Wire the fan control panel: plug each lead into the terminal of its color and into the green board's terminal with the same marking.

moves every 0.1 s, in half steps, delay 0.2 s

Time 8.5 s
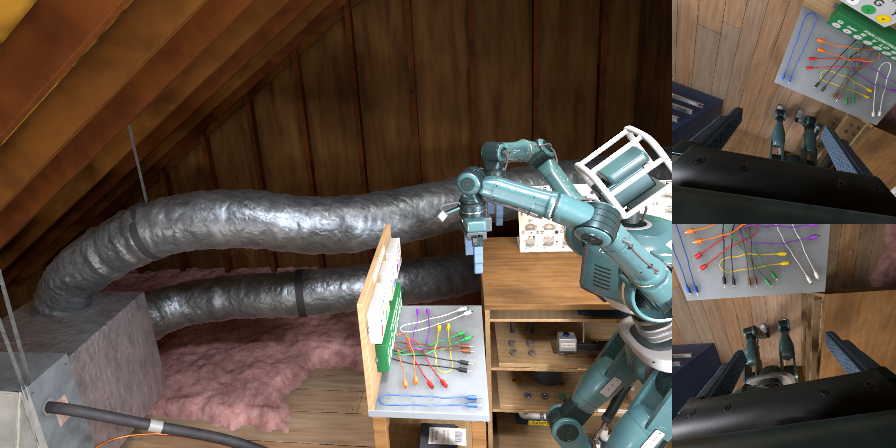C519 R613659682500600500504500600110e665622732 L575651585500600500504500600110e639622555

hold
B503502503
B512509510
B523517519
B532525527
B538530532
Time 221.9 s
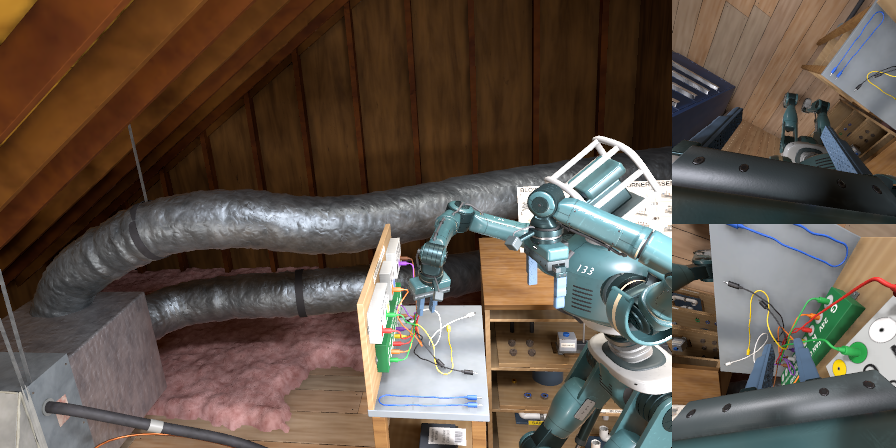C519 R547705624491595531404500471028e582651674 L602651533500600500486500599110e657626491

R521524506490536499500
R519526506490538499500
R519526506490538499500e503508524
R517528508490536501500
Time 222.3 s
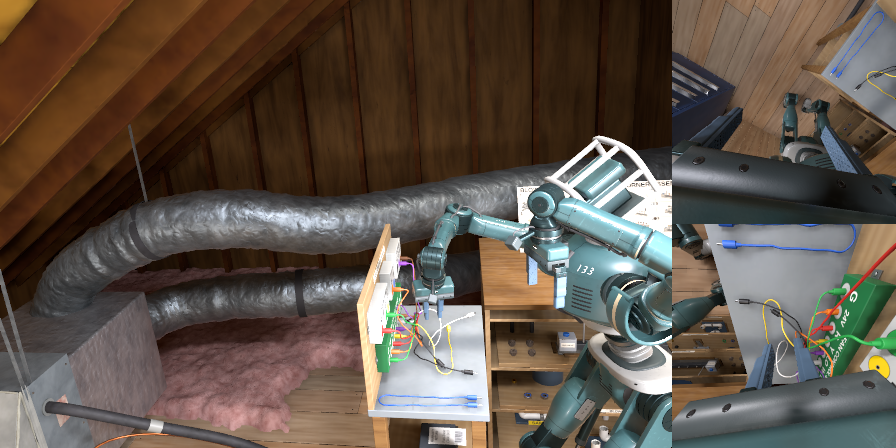C519 R552710625499597526400500498028e582654678 L602651533500600500486500599110e657626491

R515528508490536501500
R513530507492538501500
R511530509492538503500
R509530509492536503500
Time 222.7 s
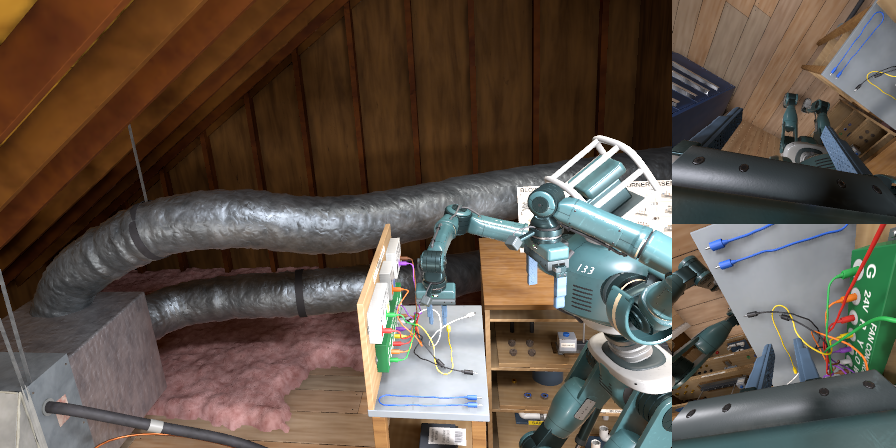C519 R556717627505598518403500526028e583657684 L602651533500600500486500599110e657626491

R509532509492536503500
R507532509491536505500
R505532511491538505500e511510529
R503532508491538505500e511508527
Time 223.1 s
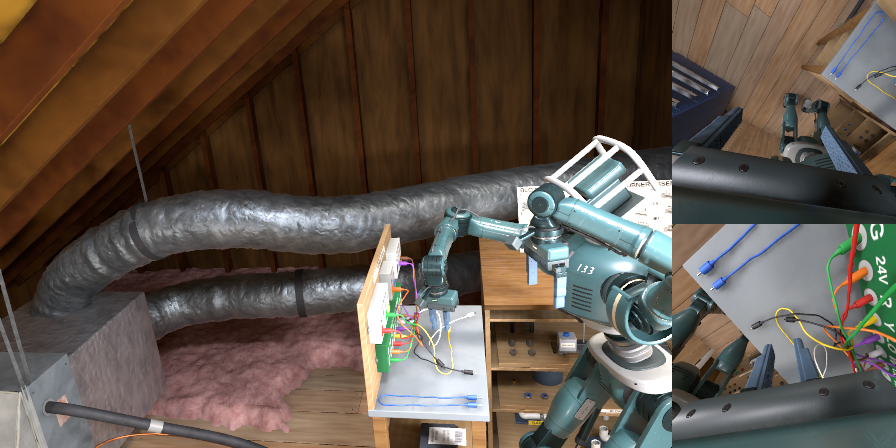C519 R558724629506599510415500552028e584660690 L602651533500600500486500599110e657626491

R501532508493536505500
R501532508493536507500
R499532508493536507500
R499532510495536508500
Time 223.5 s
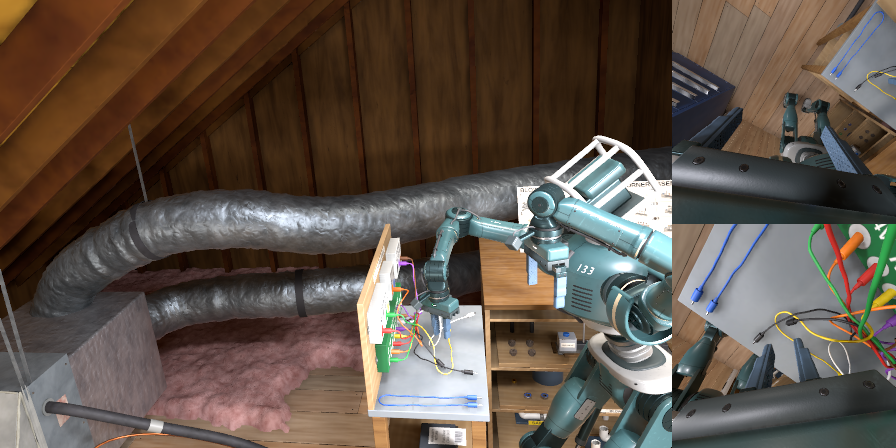C519 R559731631503600503432500574028e586663696 L602651533500600500486500599110e657626491

R497534508495538508500
R495532508495538508500
R495532508497536508500
R495534506497536510500
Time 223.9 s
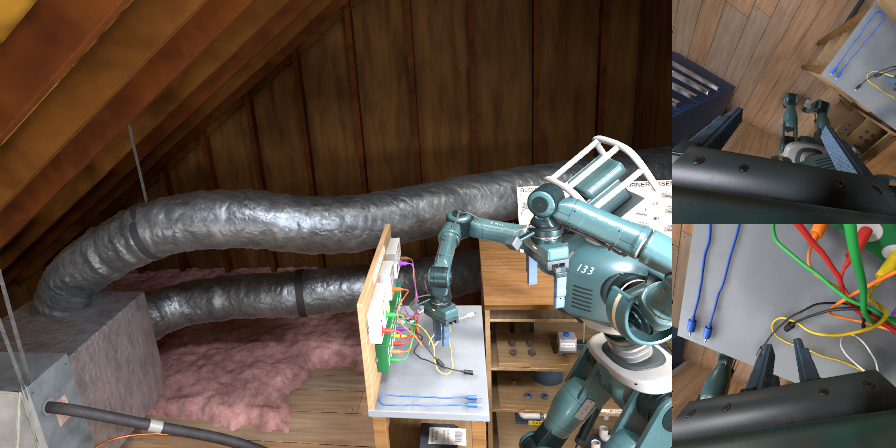C519 R558738632497600499456500590028e588666700 L602651533500600500486500599110e657626491

R494534503497536510500e500508502
R494530503497536508500e498504498
R496528504499536508500
R498522502499532508500
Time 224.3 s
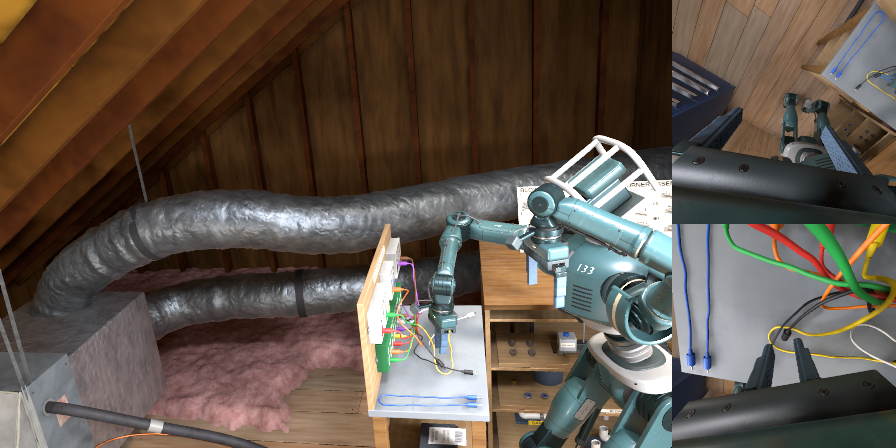C519 R557745633490599498482500598028e588669701 L602651533500600500486500599110e657626491

R498512500499524506500
R500506500500514504500
R500504500502508502500
hold
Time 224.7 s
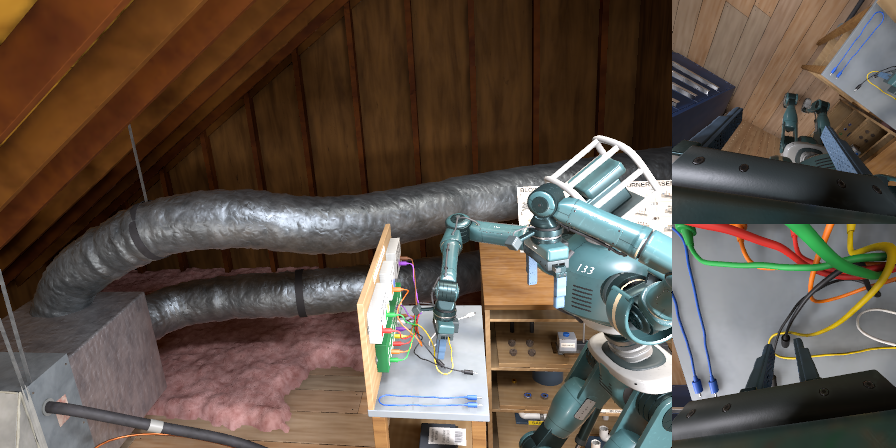C519 R557749634485599500503500600028e588671700 L602651533500600500486500599110e657626491

R500500500
hold
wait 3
R500504502500512504492
R498508502499522508500
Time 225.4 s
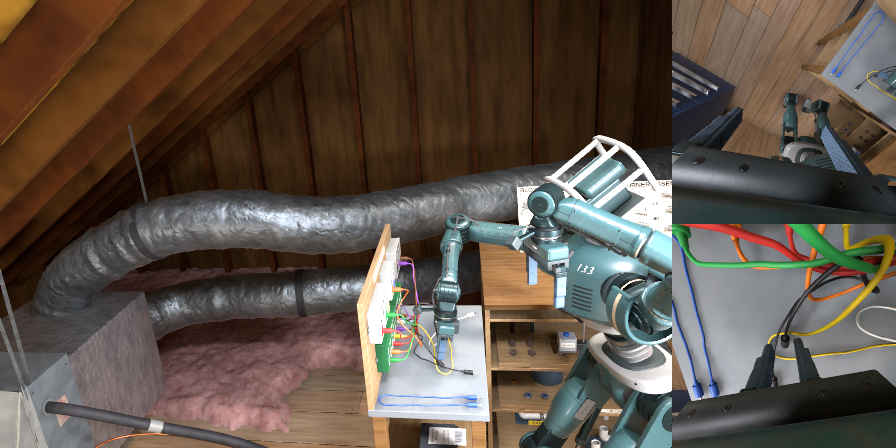C519 R557749634484599501505499600028e587671700 L602651533500600500486500599110e657626491

R498510502499526508500
R498510502501524506500
R498516502502516504500
R500524500
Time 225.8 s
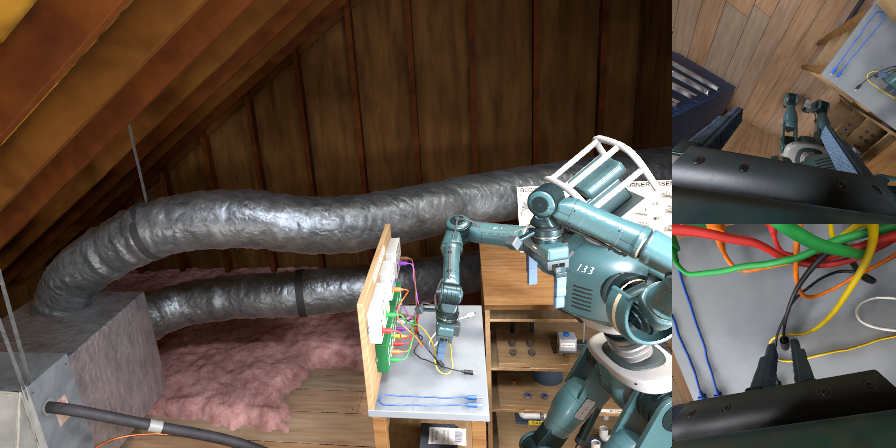C519 R556751634480598503518500598020e587672700 L602651533500600500486500599110e657626491

R500524500
R500516500
R500510500
hold
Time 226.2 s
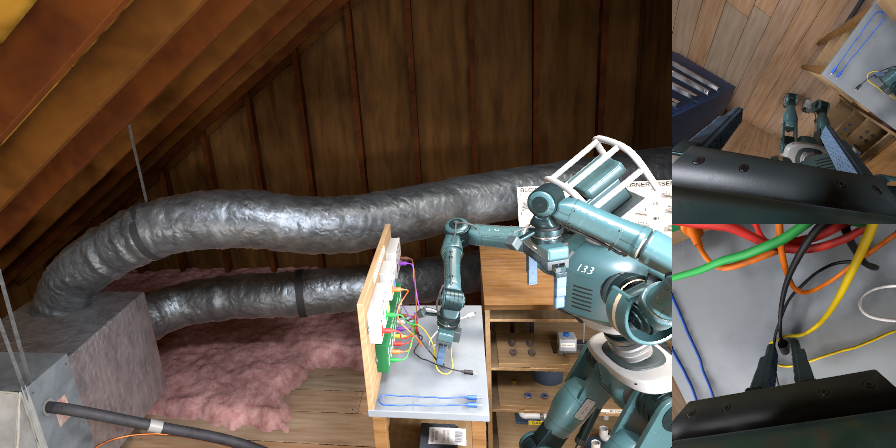C519 R556755634478598506525500597020e586674698 L602651533500600500486500599110e657626491

R500502500
R500500500500500500480
hold
hold
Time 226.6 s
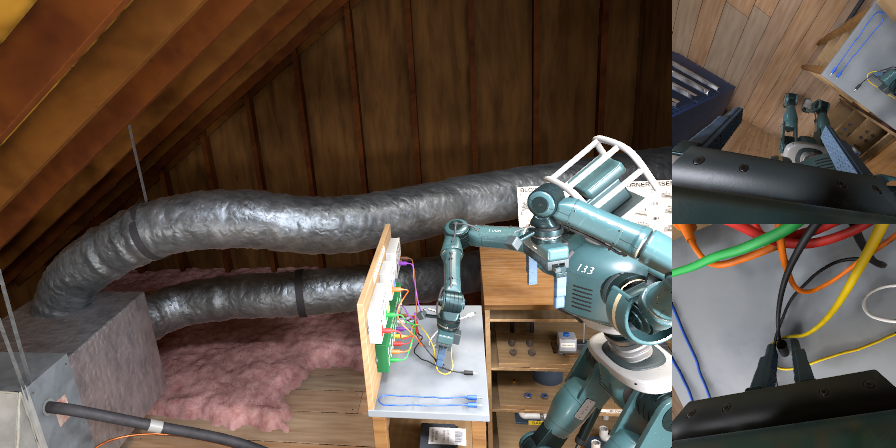C519 R556756634478598505525500597020e586675698 L602651533500600500486500599110e657626491

hold
hold
hold
hold
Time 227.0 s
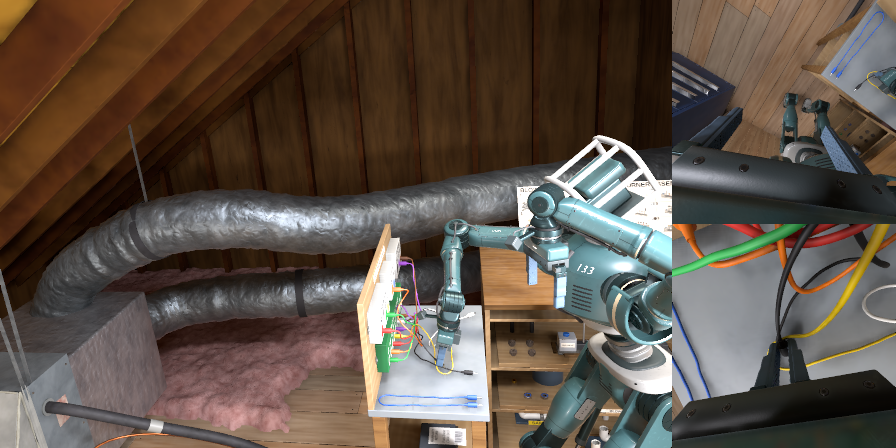C519 R556756634478598505525500597013e586675698 L602651533500600500486500599110e657626491

hold
R500496500498496498500
R500490500498492498500
R500480502498484496500e505482507
R502472502501476494500
R506464503501470494500
